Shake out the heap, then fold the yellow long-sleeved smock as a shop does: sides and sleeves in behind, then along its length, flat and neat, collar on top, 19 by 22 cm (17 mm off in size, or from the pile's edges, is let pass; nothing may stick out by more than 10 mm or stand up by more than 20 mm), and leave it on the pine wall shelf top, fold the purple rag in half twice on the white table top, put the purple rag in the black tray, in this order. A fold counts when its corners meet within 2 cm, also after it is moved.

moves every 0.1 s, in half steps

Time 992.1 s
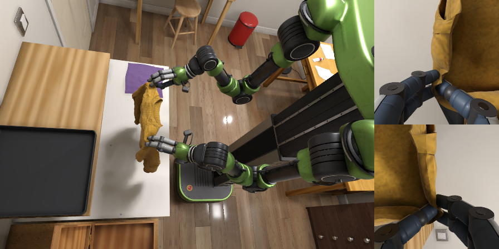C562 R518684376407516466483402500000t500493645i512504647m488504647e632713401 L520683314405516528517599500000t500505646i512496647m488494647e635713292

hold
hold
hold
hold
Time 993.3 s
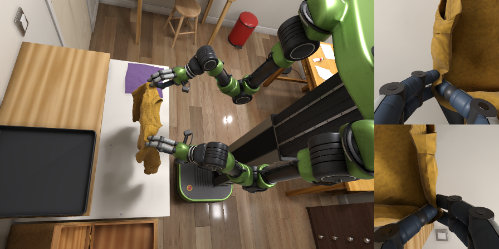C562 R518684376407516466483402500000t500493645i512504647m488504647e632713401 L520683314405516528517599500000t500505646i512496647m488494647e635713292

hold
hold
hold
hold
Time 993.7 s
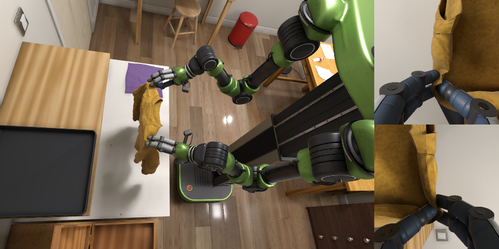C562 R518684376407516466483402500000t500493645i512504647m488504647e632713401 L520683314405516528517599500000t500505646i512496647m488494647e635713292

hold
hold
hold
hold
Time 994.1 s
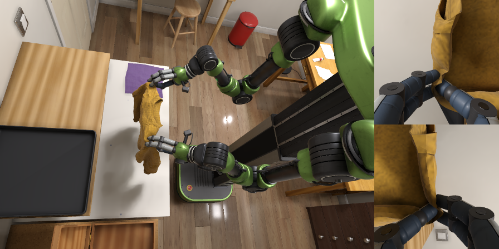C562 R518684376407516466483402500000t500493645i512504647m488504647e632713401 L520683314405516528517599500000t500505646i512496647m488494647e635713292

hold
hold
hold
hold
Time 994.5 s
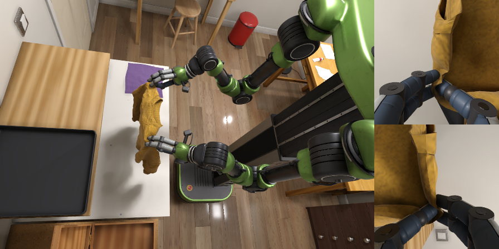C562 R518684376407516466483402500000t500493645i512504647m488504647e632713401 L520683314405516528517599500000t500505646i512496647m488494647e635713292

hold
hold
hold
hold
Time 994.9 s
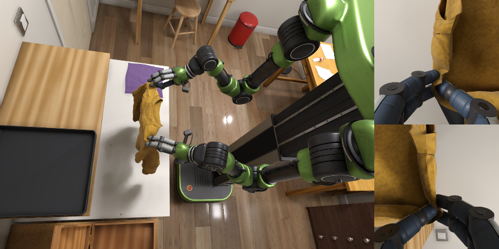C562 R518684376407516466483402500000t500493645i512504647m488504647e632713401 L520683314405516528517599500000t500505646i512496647m488494647e635713292

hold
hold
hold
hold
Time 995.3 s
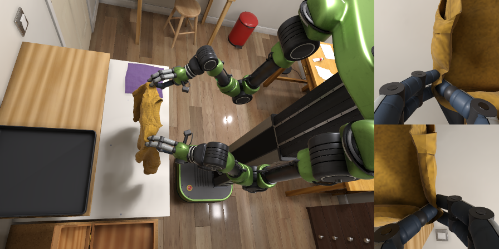C562 R518684376407516466483402500000t500493645i512504647m488504647e632713401 L520683314405516528517599500000t500505646i512496647m488494647e635713292

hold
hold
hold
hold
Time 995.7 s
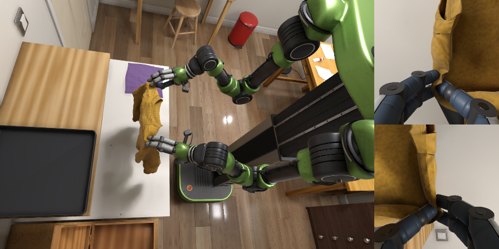C562 R518684376407516466483402500000t500493645i512504647m488504647e632713401 L520683314405516528517599500000t500505646i512496647m488494647e635713292

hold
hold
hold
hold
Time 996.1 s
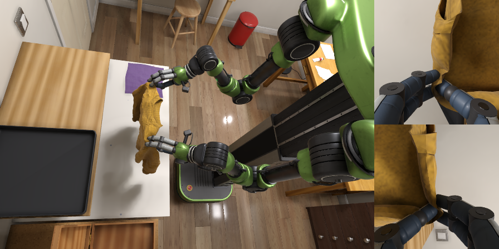C562 R518684376407516466483402500000t500493645i512504647m488504647e632713401 L520683314405516528517599500000t500505646i512496647m488494647e635713292

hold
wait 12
R504500501 L504500501
R508502500 L508502500
R513504501 L513506501
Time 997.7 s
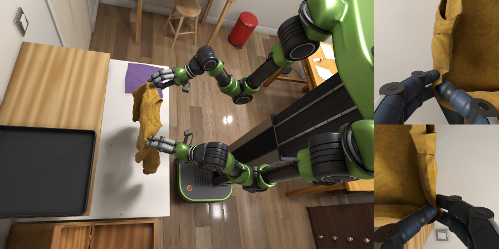C562 R518684376407516466483402500000t500493645i512504647m488504647e633713401 L520684314405516528517599500000t500505646i512496647m488494647e635713292

R518508499 L518508499
R525512499 L525514499
R533518499 L533518499
R539522499 L539522499
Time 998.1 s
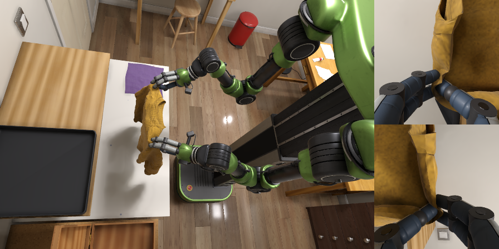C562 R522686376407516466483402500000t500493645i512504647m488504647e637713401 L524686314405516528517599500000t500505646i512496647m488494647e640713291

R544526500 L545526498
R549530499 L549530499
R552532500501500502500 L551534498501498502500
R554534500 L554536500
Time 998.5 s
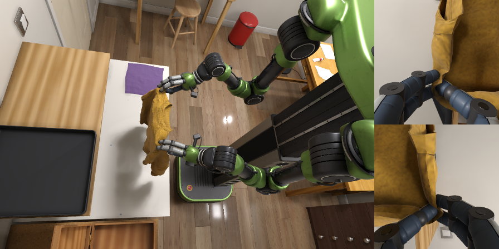C562 R529691376407516466483401500000t500493645i512504647m488504647e648713402 L531691314405516528517599501000t500505646i512496647m488494647e651713290

R554536500 L554536500
R554536500 L554536500
R554536500 L554536500
R554536500 L554538500
